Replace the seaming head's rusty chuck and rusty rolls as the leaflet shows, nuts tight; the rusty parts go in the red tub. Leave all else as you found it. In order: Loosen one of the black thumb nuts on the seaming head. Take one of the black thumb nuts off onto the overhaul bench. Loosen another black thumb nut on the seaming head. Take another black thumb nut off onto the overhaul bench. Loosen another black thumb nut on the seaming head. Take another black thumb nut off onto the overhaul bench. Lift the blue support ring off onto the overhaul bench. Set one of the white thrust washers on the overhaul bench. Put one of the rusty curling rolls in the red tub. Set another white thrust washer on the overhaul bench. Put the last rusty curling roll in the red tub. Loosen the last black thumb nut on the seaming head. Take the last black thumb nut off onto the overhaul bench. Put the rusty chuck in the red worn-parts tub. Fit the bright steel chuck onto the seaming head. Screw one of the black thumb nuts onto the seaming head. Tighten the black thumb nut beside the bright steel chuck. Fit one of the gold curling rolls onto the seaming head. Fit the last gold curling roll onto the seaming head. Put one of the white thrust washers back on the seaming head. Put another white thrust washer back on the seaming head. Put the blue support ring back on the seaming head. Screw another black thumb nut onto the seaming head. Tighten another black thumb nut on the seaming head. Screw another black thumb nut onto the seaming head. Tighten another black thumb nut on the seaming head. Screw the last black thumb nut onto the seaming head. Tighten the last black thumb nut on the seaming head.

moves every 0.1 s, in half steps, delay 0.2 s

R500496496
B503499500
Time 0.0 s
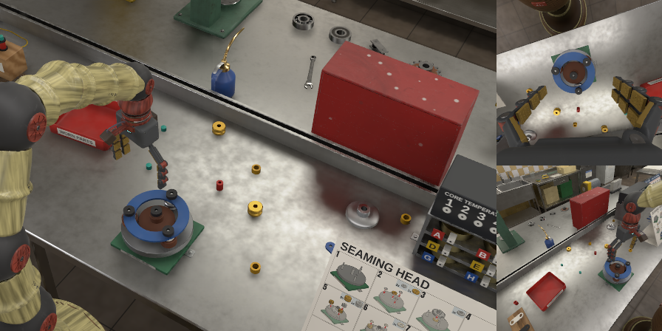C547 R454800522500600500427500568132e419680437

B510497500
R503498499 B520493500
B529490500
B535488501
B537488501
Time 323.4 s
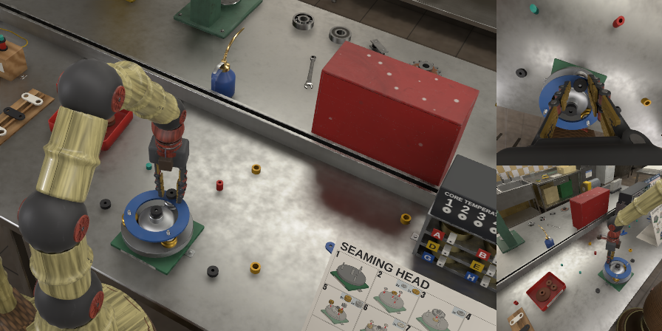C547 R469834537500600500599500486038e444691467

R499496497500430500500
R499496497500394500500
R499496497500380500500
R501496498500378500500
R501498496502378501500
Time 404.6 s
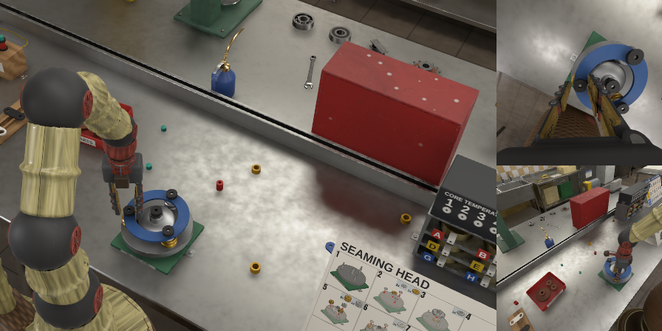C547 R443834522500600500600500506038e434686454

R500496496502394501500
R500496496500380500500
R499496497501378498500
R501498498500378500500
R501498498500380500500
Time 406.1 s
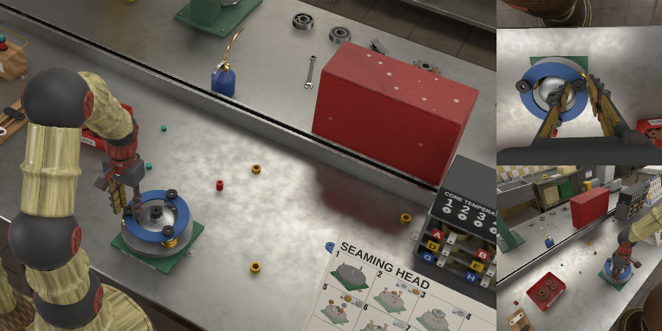C547 R443834522500600500407500537038e434686454

R501496498503380499500
R501496496501380498500
R501496496500380500500
R499496497500378500500
R501498498500378500500
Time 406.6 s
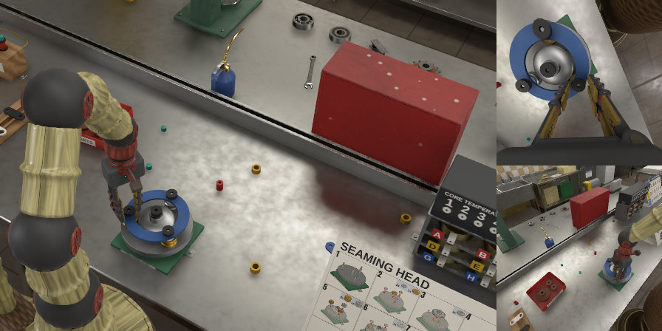C547 R443835522500600500421500438038e434686454

R499498497502404501500
R500498496502450501500
hold
R501496496500498500500
hold
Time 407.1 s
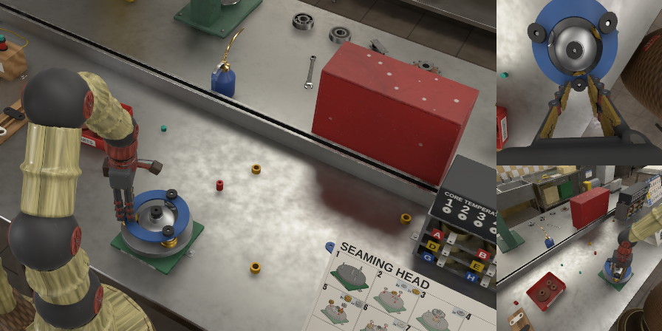C547 R443835522500600500495500400038e434686454

hold
R499496497500500500482
R499496497
hold
hold
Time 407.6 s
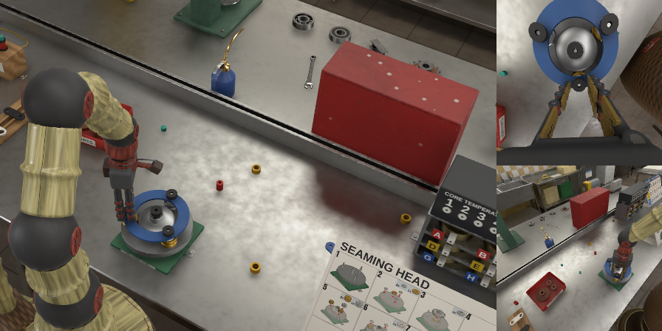C547 R443835522500600500496500400038e434686454

hold
hold
hold
hold
R501498496501500498491
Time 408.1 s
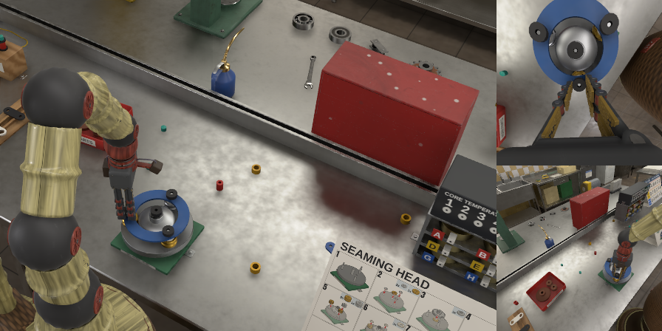C547 R443835522500600500496500400028e434686454

hold
R501498496500508500500
R501498496500546500500
R501498496500590500500
R501498496500616500500
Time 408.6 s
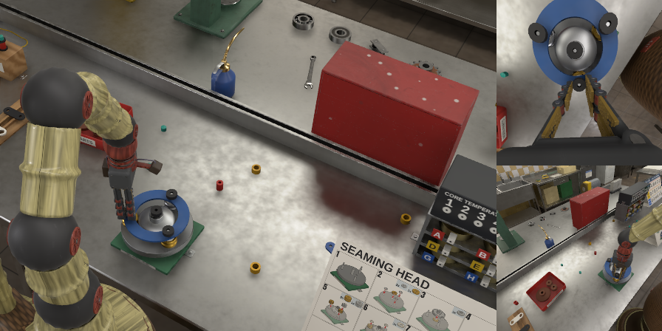C547 R443835522500600500485500401027e434686454

R500498496500622500500
R500498496500622500500
R500496496500622500500
R500496494499624502500
R498496493499624502500
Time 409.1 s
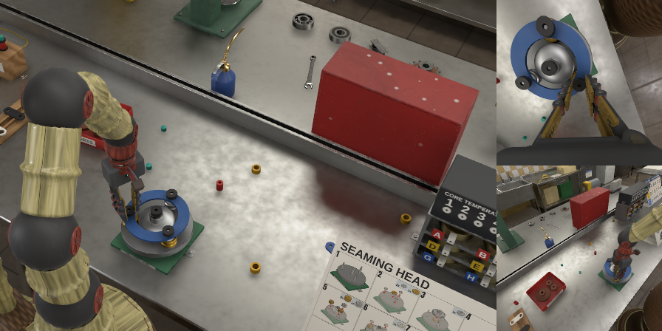C547 R443835522500600501408500461027e434686454

R498496495499622502500
R498496495498622499500
R498496495499622502500
R496496494499622502500
R495496496499622502500
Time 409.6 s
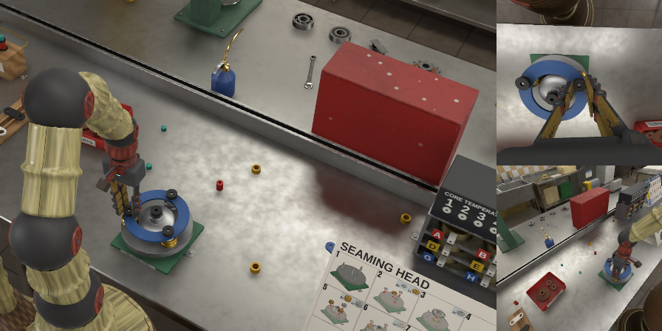C547 R444835522500600500414500552027e434686454

R495496496499624502500
R495496496499624502500
R495496496499622502500
R495496496499622502500
R494496498499624502500
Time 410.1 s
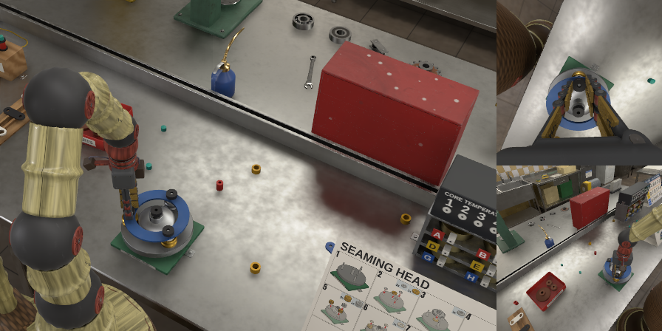C547 R444835522500600500502500600027e434686454

R496496499499624502500
R497496497502626501500
R497496497502628501500
R497496497500620500500
R499492497497578501500
